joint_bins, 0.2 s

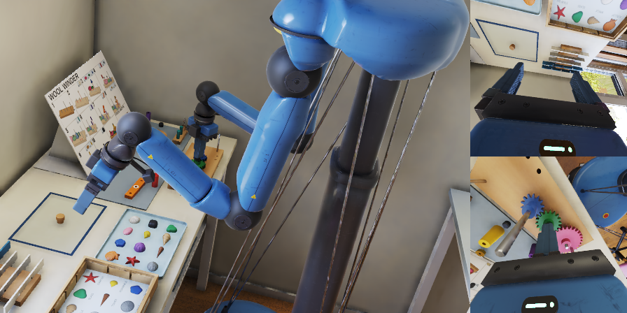R joints 18 -12 114 0 -102 -78, 348 -301 78, 1 -1 -100, -87 50 -1, 0. L joints 13 2 129 6 -106 -10, 479 287 248, 43 0 -90, 0 100 0, 94. Torso joints 707. Base. Camera 31 1371 1071, 10 -86 -50, -97 -20 15

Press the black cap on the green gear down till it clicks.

128 128 129 128 128 128 0 128 128 128 128 128 128 255 128 128 128 128
